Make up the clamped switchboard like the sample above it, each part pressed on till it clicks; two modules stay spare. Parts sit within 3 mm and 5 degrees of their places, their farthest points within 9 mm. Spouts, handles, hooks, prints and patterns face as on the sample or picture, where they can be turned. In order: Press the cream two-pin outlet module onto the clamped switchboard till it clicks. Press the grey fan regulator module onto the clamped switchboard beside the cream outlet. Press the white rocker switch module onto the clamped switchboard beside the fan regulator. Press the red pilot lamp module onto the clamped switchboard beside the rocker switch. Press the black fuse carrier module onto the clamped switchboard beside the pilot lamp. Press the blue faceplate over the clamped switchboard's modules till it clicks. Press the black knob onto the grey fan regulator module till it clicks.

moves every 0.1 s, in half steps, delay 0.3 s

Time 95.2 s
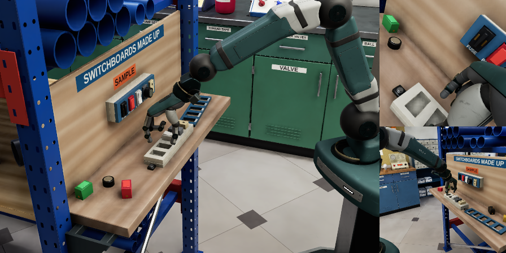C527 R474657536499599487401500513033t515514625i515580625m506543574e584569545

R465500392509470502500
R465500392509472502500
R467502399506474502500
R474502418506480502500
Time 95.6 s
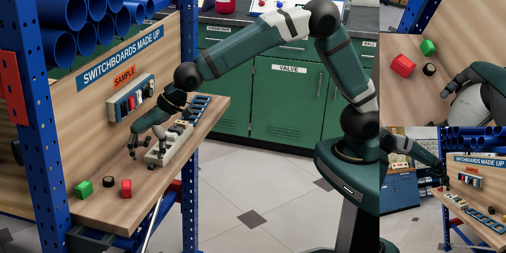C527 R466657514501600494400500490032t515514625i515580625m506543574e575573539

R482500441503486503500
R490498468502492501500
hold
R501500498
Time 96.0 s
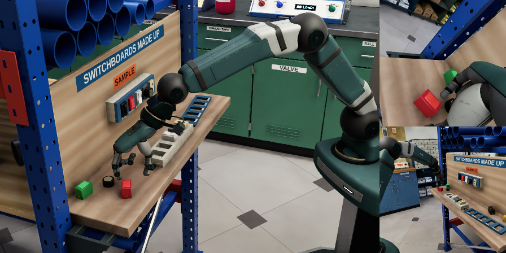C527 R459657494501600500404501472032t515514625i515580625m506543574e567580531

hold
R501504498
R500516500
R500530500
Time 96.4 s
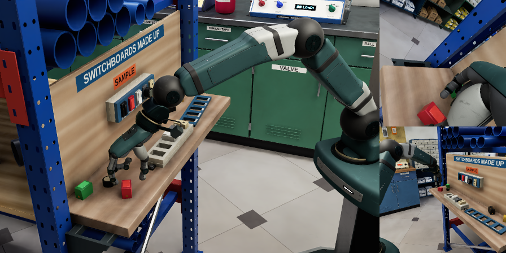C527 R458657490500600500405500468032t515514625i515580625m506543574e565582529

R498536499
R501532498
R514518499
R528506498500498500500
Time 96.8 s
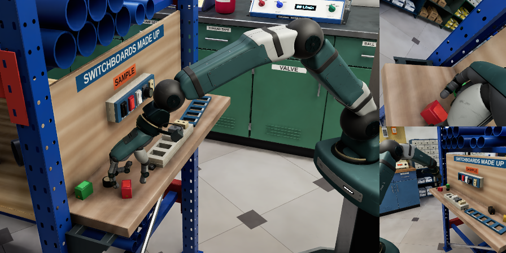C527 R458660490500600500405500468032t515514625i515580625m506543574e564582529

R537500497
R538500498500498500500
R537500502500498500500
R536500510
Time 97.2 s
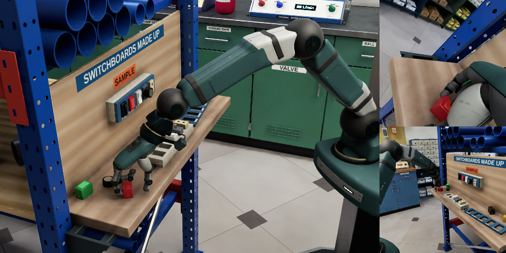C527 R461665489500600500405500468032t515514625i515580625m506543574e565582529

R534500515
R527498517500502500500
R515496510
R505492504
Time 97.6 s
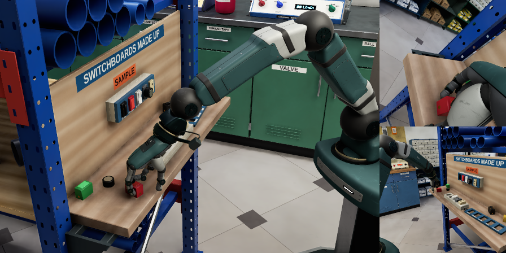C527 R468665490500600500406500467032t515514625i515580625m506543574e571577530

R500476500
R497460500498504499500
R489460504491514498500
R479472509484524497500
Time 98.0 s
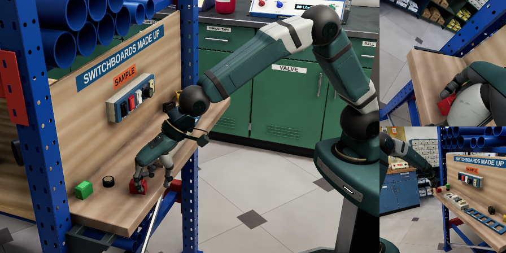C527 R472664492500600500406500467032t515514625i515580625m506543574e574575532

R475486511481530497500
R475494511478530498500
R475500511478530498500
R477502512478530498500
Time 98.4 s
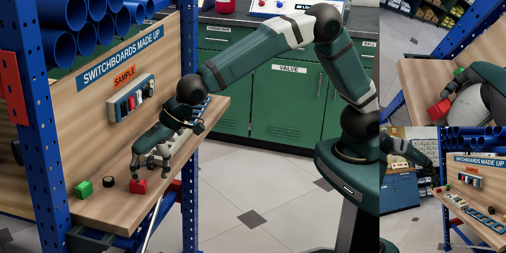C527 R470656493501600494403499476032t515514625i515580625m506543574e576574533

R480506512480526499500
R484510510484520500500
R491508505493510499500
hold
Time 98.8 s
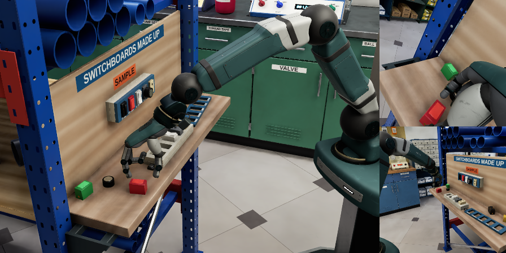C527 R465656494500598478400500499032t515514625i515580625m506543574e573575534

R500500500500500500500
hold
hold
R499508502t500505499i501495500
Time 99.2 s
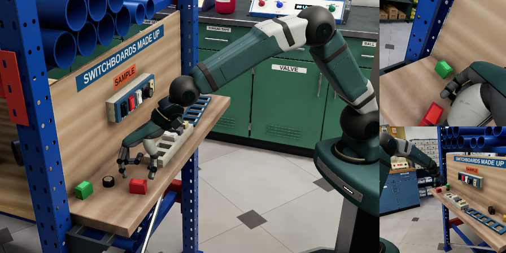C527 R463657495498596472400500508032t515514625i515580625m506543574e572576534

R497518503499502502500t500501500i500500501
R496524502t500505499i500495500
R499524502t500499500i500501500
R500516500
Ri500502500
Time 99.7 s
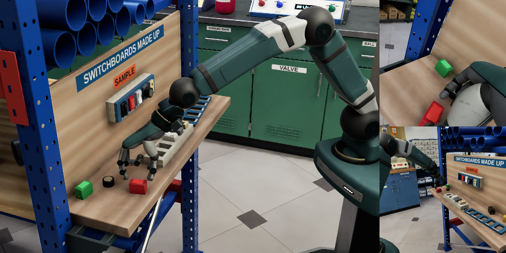C527 R462659496497596471400500509028t516517624i515577625m506543574e571576534

hold
hold
Rt500505500i500495500
hold
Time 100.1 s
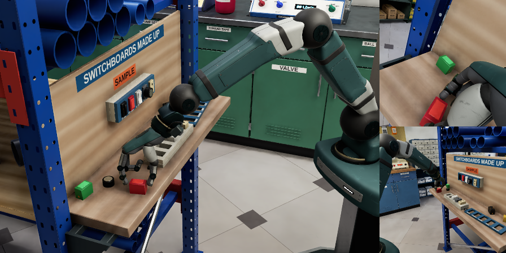C527 R462662496497596471400500509029t515516624i515578625m506543574e570577533

Rt500505500i500495500
Rt500504500i500495500
Rt500502500i500497500
Rt500510498i501489498m500500498
Rt501518496i502482496m500500497
Rt501520495i502480495m500500497
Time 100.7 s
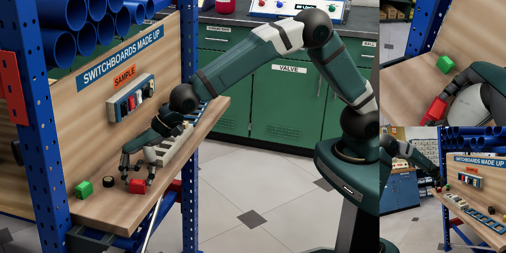C527 R462662496497596471400500509023t516520624i515573626m506543574e570577533

R500490500t502522495i503479494m500500497
R502470501m500500497
R508460522500504500500m500500497
R518464557500508500500i502479494m500500497
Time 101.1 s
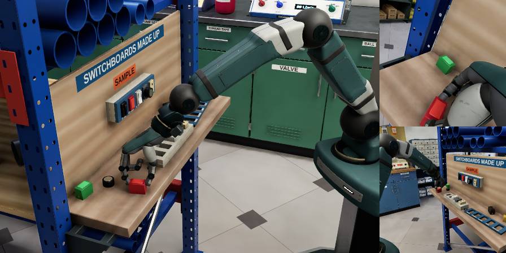C527 R462662496497596471400500509020t515522624i515571625m506543571e570577533

R526476584501514498500
R530488595501516498500m500500497
R531498599501516498500
R532502602500518500500
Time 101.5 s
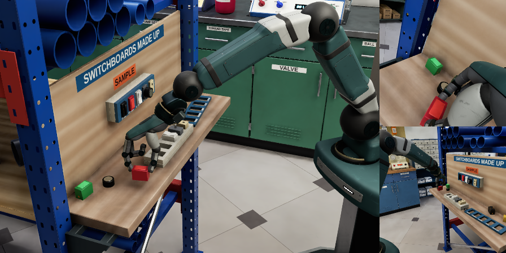C527 R465655503496596471401500513020t515522624i516571625m506543567e575574536

R529500603500518500500m500501498
R530500601501518498500
R526500590501516498500
R520500569500512500500
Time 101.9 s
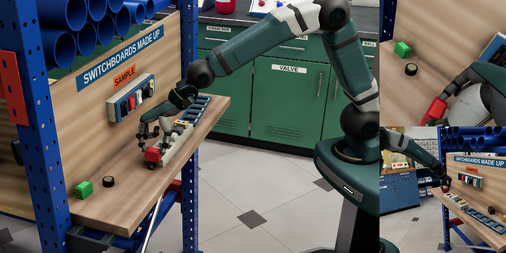C527 R471655524492596472403500526020t515522624i515571625m506543564e583569542

R512500544500508500500
hold
hold
R500500503501500498500
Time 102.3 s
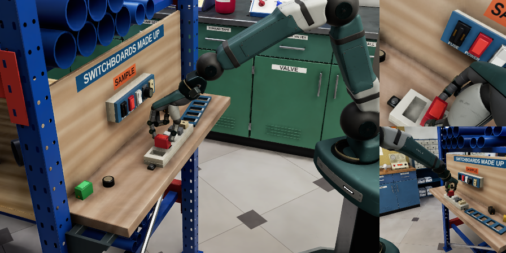C527 R476654540489596473407500536021t515522624i515571625m506544563e589567546

R500500503
hold
hold
R498504499503494500500
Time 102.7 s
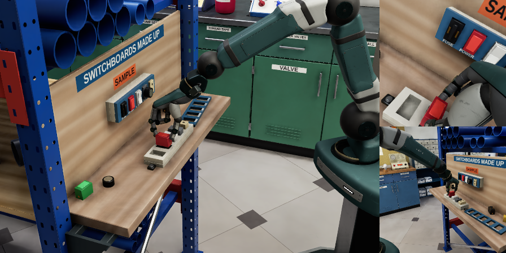C527 R477654542490596473407500537021t515522624i515571625m506544563e590567547

R497508497507490498500
R497510497
R498510499502498501500
R500510500
R502514501
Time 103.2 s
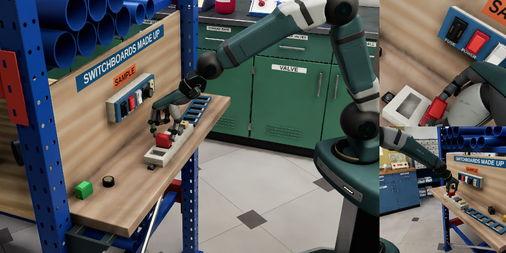C527 R476655542491597476406500534021t515522624i515571625m506544563e589567547

R499522502
R500526503
R500524503
hold
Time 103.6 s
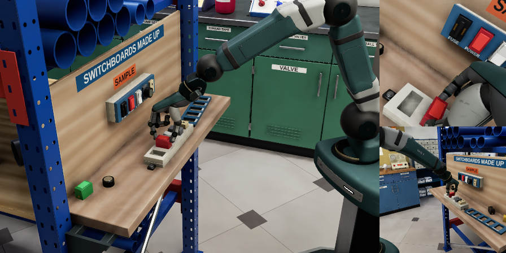C527 R476657541491597476406499533021t516521624i515571625m506544563e588567547

hold
R500512503501500496500t502531490i504471490m500501500
R500510506t502535488i504468488
R500524506
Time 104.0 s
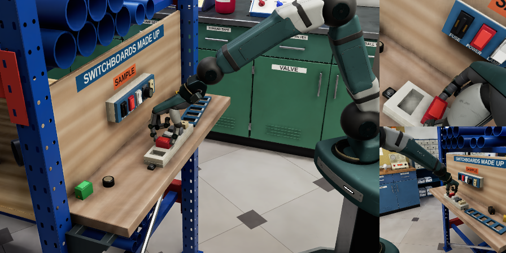C527 R476658542490597476406499533021t516521624i516570625m506544563e587567547

R500536503i500467487
R500536494t498537487i494470488
Rt497537487
R500534503
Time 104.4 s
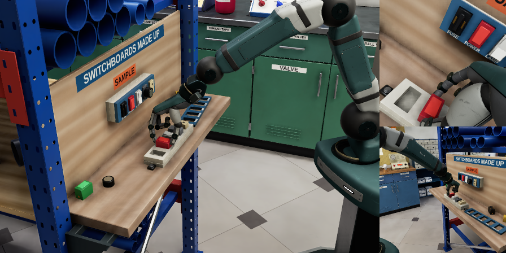C527 R477659543491597476406499534022t522520625i527568625m506545563e587568547

hold
Rt501528492i503476492
R500530506t500510498i500491498
R500524506t500499500i500501500
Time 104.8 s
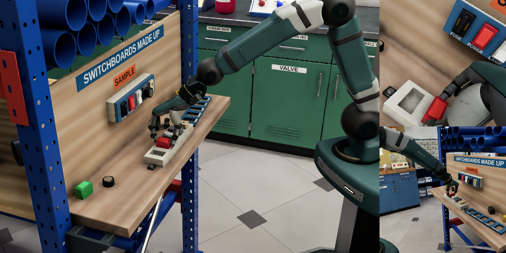C527 R476659542490597477405498532021t517520624i516569624m506545563e587568547

R500520503t500497500i500503500
R500512500500500497500t499496500i499505500
R500498500
R498490499
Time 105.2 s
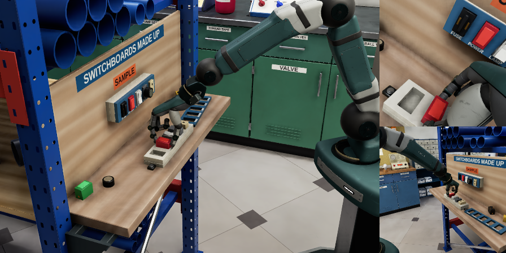C527 R476660542492597477405500533024t517518624i516570624m506545563e587568547

R500466500495506506500i500502501m500499503
R503450500493510512500i500502501m500499507
R504462501495506509500
Rt499501500i500501500m500500506
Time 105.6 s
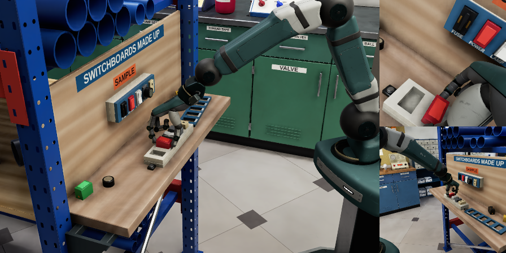C527 R476659542492597476406500533030t516515624i515574624m506545563e586568547

Ri500501500m500500504
Rm500499503
Rt500506500i500495500m500500503
Rt500512500i500489500m500500502
